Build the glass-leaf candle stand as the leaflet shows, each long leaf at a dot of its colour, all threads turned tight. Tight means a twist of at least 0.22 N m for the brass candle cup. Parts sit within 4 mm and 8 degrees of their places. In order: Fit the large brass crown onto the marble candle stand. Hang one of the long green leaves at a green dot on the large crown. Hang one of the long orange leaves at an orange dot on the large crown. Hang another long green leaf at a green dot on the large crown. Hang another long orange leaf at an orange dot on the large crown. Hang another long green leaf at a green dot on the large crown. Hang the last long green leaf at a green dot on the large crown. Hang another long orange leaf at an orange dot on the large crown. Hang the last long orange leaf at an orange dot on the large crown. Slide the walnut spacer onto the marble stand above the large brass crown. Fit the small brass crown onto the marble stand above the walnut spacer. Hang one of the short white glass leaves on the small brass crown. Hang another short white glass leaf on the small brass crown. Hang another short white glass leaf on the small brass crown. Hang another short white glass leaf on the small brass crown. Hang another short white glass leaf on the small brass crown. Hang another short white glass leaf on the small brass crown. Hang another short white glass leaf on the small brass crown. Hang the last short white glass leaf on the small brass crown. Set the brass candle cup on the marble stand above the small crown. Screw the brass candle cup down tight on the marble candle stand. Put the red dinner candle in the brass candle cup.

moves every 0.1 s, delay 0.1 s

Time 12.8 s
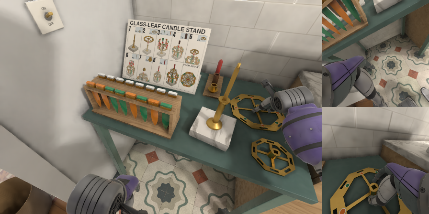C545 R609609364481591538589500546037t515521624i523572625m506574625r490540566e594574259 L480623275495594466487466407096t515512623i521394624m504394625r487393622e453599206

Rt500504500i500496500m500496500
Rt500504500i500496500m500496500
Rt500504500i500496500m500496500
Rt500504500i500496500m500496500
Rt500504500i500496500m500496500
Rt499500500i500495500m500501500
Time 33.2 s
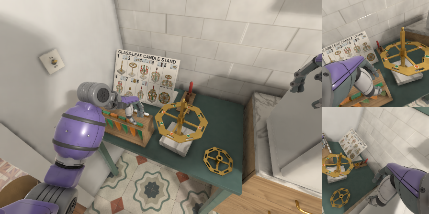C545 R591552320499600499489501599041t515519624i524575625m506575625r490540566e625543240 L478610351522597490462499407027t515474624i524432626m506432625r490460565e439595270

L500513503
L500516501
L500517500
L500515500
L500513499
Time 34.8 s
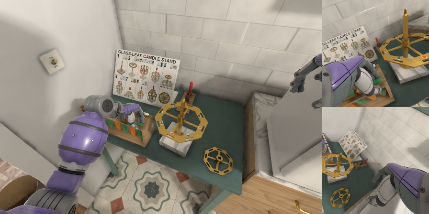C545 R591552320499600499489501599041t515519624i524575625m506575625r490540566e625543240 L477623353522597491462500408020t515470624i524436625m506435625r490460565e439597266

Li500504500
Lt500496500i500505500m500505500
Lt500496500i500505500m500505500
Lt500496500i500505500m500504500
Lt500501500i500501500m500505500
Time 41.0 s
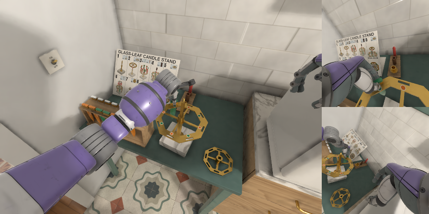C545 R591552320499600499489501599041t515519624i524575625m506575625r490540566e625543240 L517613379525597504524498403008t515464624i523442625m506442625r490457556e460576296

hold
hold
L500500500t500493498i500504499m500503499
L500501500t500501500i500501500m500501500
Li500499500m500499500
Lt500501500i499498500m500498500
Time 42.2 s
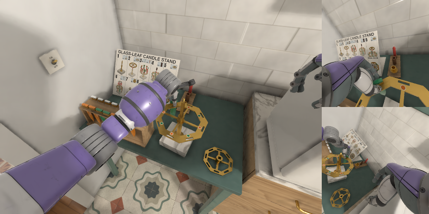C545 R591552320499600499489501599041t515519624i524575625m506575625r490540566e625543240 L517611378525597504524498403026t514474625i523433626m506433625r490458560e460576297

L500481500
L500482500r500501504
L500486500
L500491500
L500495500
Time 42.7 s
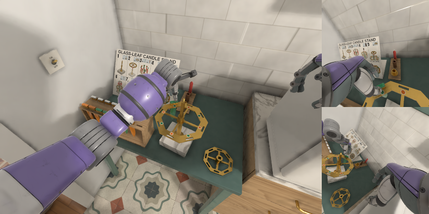C545 R591552320499600499489501599041t515519624i524575625m506575625r490540566e625543240 L517603378525597504524498403027t514475625i523432626m506432625r490460566e460574298

hold
hold
hold
Le490492507
L501500501e483484512
Le481480513
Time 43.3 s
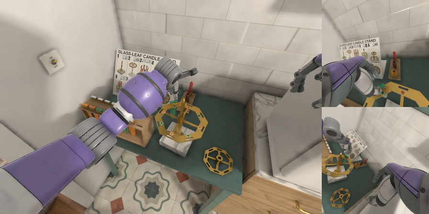C545 R591552320499600499489501599041t515519624i524575625m506575625r490540566e625543240 L517602379525597504524498403028t514475625i523432626m506432625r490460566e457570301

Le483479512
Le485479512
Le486477511
Le489476510
Le491475510
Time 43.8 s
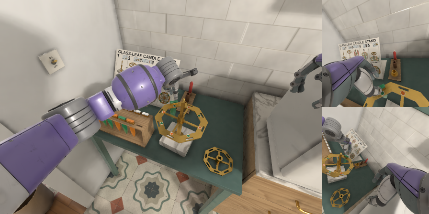C545 R591552320499600499489501599041t515519624i524575625m506575625r490540566e625543240 L517602379525597504524498403028t514475625i523432626m506432625r490460566e449558307

Le492474509
Le495475508
hold
hold
Le499497501
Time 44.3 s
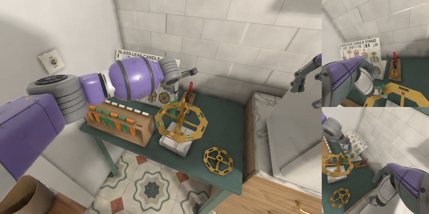C545 R591552320499600499489501599041t515519624i524575625m506575625r490540566e625543240 L517602379525597504524498403028t514475625i523432626m506432625r490460566e447549311

L500499500
hold
L499500499
L495501498500502500500
L490501496501504501500
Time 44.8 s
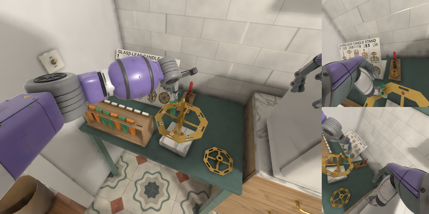C545 R591552319499600499489501599041t515519624i524575625m506575625r490540566e625543240 L516602378525597504523498403028t514475625i523432626m506432625r490460566e446548311

L481502492501507503500
L473503488501510504500
L465503485500513505500
L460503483500515506500e457492488
L457504482501516507500e456490485
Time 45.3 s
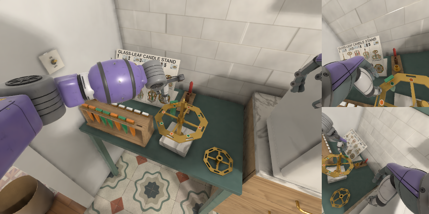C545 R591552319499600499489501599041t515519624i524575625m506575625r490540566e625543240 L502603372518598501506500400028t514475625i523432626m506432625r490460566e427546307

L458504482501516506500
L458506481500516506500
L460506482500515506500
L461508483500514506500
L465511485501513506500
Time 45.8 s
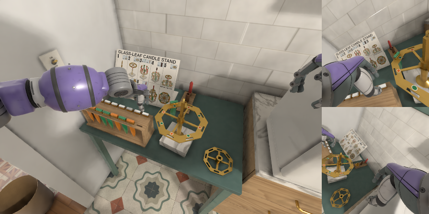C545 R591552320499600499489501599041t515519624i524575625m506575625r490540566e625543240 L479606362506600500476501403028t514475625i523432626m506432625r490460566e407543296

L472516488501511504500
L480521492500508503500
L489524496e497503497
L496524499500501501500
L500521500
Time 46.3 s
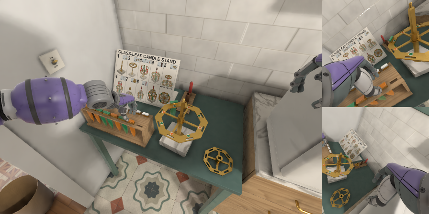C545 R591552320499600499489501599041t515519624i524575625m506575625r490540566e625543240 L468616357500600500462501408028t514475625i523432626m506432625r490460566e402544291

L500516500
L500510500
L500505500
hold
hold
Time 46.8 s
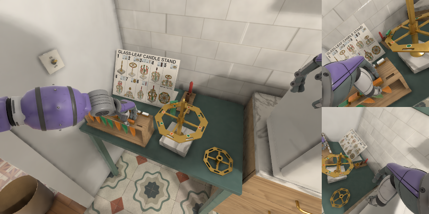C545 R591552319499600499489501599041t515519624i524575625m506575625r490540566e625543240 L467623357500600501462500408028t514475625i523432626m506432625r490460566e403547291

hold
L500500499t501495500i500505500m500504500
L500501499499500500500t501494500i500506500
Lt500494500i500506500m500505500
Lt500495500i500507500m501505500
Lt500495500i500506500m501505500
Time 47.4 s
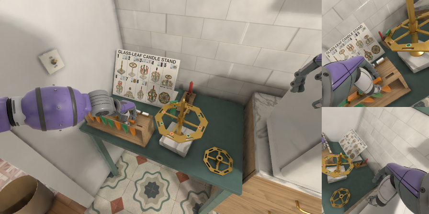C545 R591552319499600499489501599041t515519624i524575625m506575625r490540566e625543240 L467623357500600500462500408016t515468625i523438626m506437625r490460566e403547291

Lt500495500i500507499m500505500
Lt500499500i500502499m500505500
Lt500497499i500503499m500501500
Lt501491497i499505498m500502498r500500499
Lt501485495i499507498m499504497r500500497
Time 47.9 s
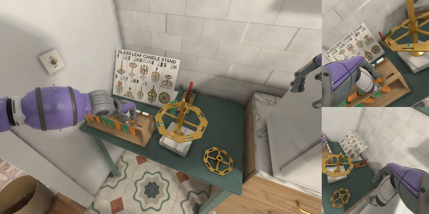C545 R591552319499600499489501599041t515519624i524575625m506575625r490540566e625543240 L467623357500600500462500408009t515467625i524443626m507442626r490460566e403547291

Lt502483495i498508498m499506497
L500499500t502485495i498508497m499507497r500500497
L499496500i498509497r500500497
L499491500
L500481500r500499497
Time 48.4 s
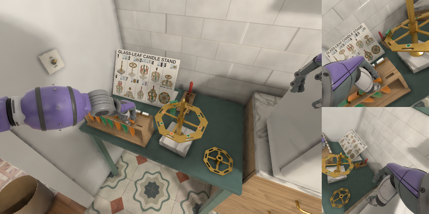C545 R591552319499600499489501599041t515519624i524575625m506575625r490540566e625543240 L467622357500600500462500408007t515465624i524443626m506442625r490460561e402546291

L500470500
L500458501r500499497
L500452500
L501450499e494477498
L504450498r500499498e496477500
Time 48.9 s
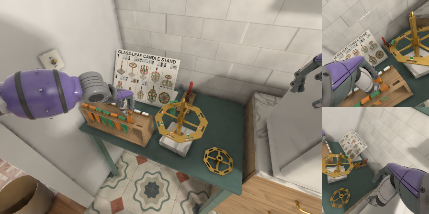C545 R591552320499600499489501599041t515519624i524575625m506575625r490540566e625543240 L467602357500600500462500408007t515465624i524443626m506442625r490459557e399537290

L511455494500501500500e499481502
L520464488499502500500
L530469484499503500500
L537477480500504500500
L543482477500504500500
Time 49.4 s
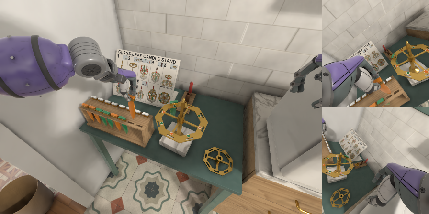C545 R591552320499600499489501599041t515519624i524575625m506575625r490540566e625543240 L478581351500600500459500409007t515465624i524443626m506442625r490458556e402530294

L545487475500504500500e524494520
L547493475500504500500e528495521
L546497475500504500500e531499521
L541503477499504500500e530502518
L533507481499503500500e526504514
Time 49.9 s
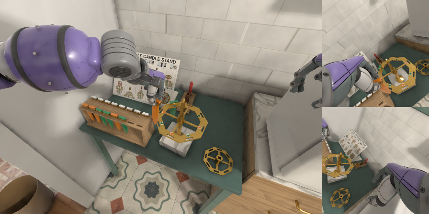C545 R591552320500600499489501599041t515519624i524575625m506575625r490540566e625543240 L502576338500600500452500412007t515465624i524443626m506442625r490458556e417529305

L522509488500502499500
L512512493500502499500
L505509497
L501506500
L500503500
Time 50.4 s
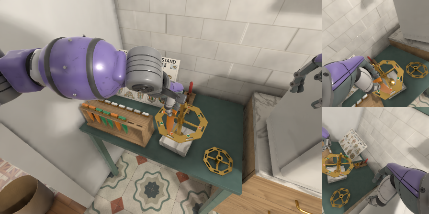C545 R591552320499600499489501599041t515519624i524575625m506575625r490540566e625543240 L511581333501600499449500414007t515465624i524443626m506442625r490458556e422532307

hold
hold
L500500500501499500500
L500502500501498499500
L501503500501497498500
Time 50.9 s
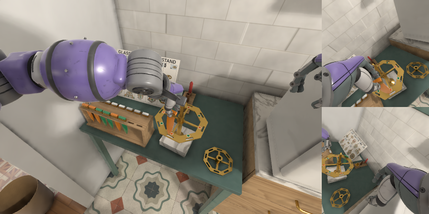C545 R591552320499600499489501599041t515519624i524575625m506575625r490540566e625543240 L511582333501600500450501413007t515465624i524443626m506442625r490458556e422533307

L501504499500496498500
L500504499500496499500
L500505500
L500506500
L500506500
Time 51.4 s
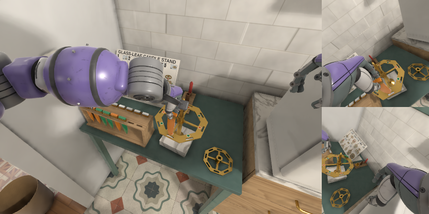C545 R591552320499600499489501599041t515519624i524575625m506575625r490540566e625543240 L511585333503600501455502411007t515465624i524443626m506442625r490458556e422535307

L500504500
L500503500
hold
hold
hold
L500503500
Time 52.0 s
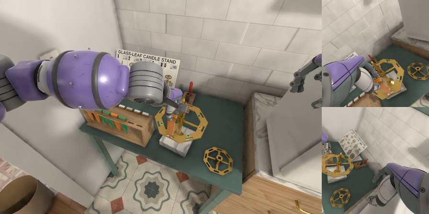C545 R591552320499600499489501599041t515519624i524575625m506575625r490540566e625543240 L511586333503600501455502411007t515465624i524443626m506442625r490458556e423536307

L500507500501500499500
L500515500i498510496r500499500
L500522500e500510499
L500530500e501513499
L500534501
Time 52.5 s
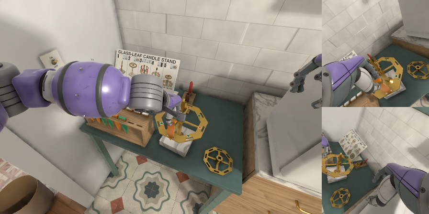C545 R591552320499600499489501599041t515519624i524575625m506575625r490540566e625543240 L511596333504600501455503411007t514465624i524444626m506442625r490457556e423540306

L500535500
L500533500
L500528500
L501519500
L500511500
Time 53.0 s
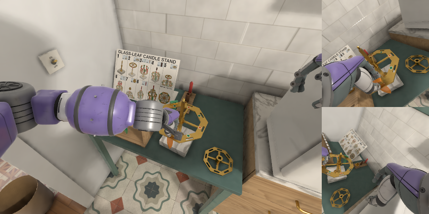C545 R591552319499600499489501599041t515519624i524575625m506575625r490540566e625543240 L511612333504600501455503411007t514465624i524444626m506442625r490457556e424550304

L500505500
L500502500
hold
hold
L500501500t503488496i498507497m500504498
Lt501496499i499502499m500502499
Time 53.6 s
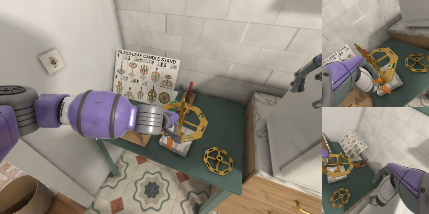C545 R591552320499600499489501599041t515519624i524575625m506575625r490540566e625543240 L511613333504600502455503411007t514465624i524444626m506442625r490457556e424551304

Lt500501500i500499500m500499500
Lt500501500
Lt500502500i500499500m500498500
L500499500t500502500i500498500m500497500
L500495500t500505500i500493500m500494500r500501502e500494502
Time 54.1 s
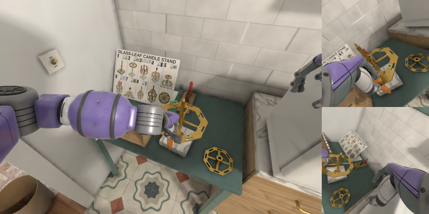C545 R591552320499600499489501599041t515519624i524575625m506575625r490540566e625543240 L511614333504600502455503411012t514468625i524442626m506440625r490457556e424551304

L499490500t500507500i500490500m500492500r500501505
L497483501t501505500m500495500r500501505
L494479503i500496500r500501505
L485481509r500501505
L474486514499499501500r500501504
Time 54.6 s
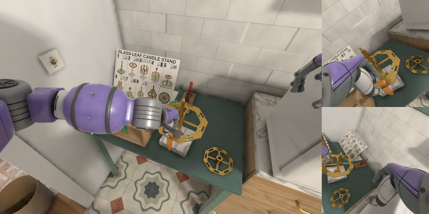C545 R591552320499600499489501599041t515519624i524575625m506575625r490540566e625543240 L509606334504600502455503411027t515474625i524432626m506433625r490458562e420545304

L464494519r500501503e474486488
L458501522499498501500e471488485
L454505524e472491483
L454506524500498501500e475493483
L454505525500498501500e478493484
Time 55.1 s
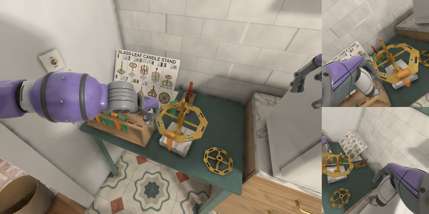C545 R591552320499600499489501599041t515519624i524575625m506575625r490540566e625543240 L488605345502600500457501410028t515475625i524432626m506433625r490460566e406539296

L454506525e481494485
L456506524500499501500e485495487
L456507523500498501500e488495489
L464512518500498501500
L472517514
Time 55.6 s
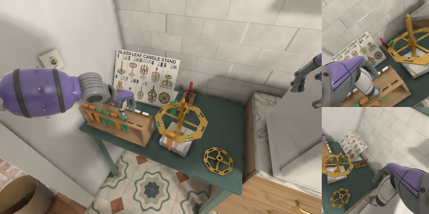C545 R591552320499600499489500599041t515519624i524575625m506575625r490540566e625543240 L464608358501600500460500408028t515475625i524432626m506433625r490460566e398537289

L484523509500499501500
L493526505
L498524501
L499519500
L500512500
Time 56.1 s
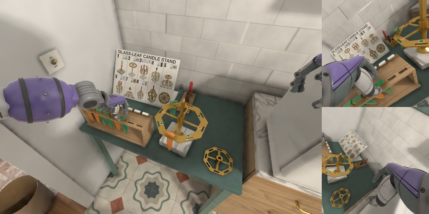C545 R591552320499600499489501599041t515519624i524575625m506575625r490540566e625543240 L457620361500600500461500408028t515475625i524432626m506433625r490460566e400542290

L500507500
hold
hold
hold
Lt500495500i500505500m500504501
L499500500t500494500i500506500
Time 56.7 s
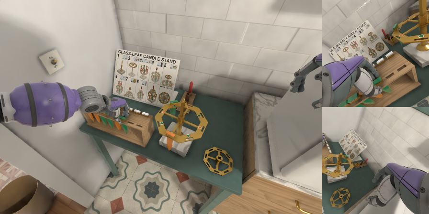C545 R591552320499600499489501599041t515519624i524575625m506575625r490540566e625543240 L457623361500600500461500408025t515473625i524433626m506433625r490460566e400543290

Lt500494500i500506500m500505500
Lt500494500i500506500m500506500
Lt500495500i500506500m500506500
Lt500495500i500507500m500506500
Lt500499499i500502499m500506499
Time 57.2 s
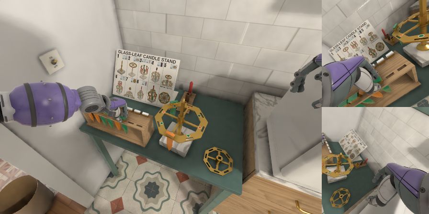C545 R591552320499600499489501599041t515519624i524575625m506575625r490540566e625543240 L457623361500600500461500408010t515466625i524442626m506442626r490460566e400543290

Lt500493498i499504498m500503498
L500501499t501487496i499505498m500504497r500500497
L500500499t501482494i498507498m500505497
L500497500t502484494r500500497
L500492500i498509497m499507497r500500497
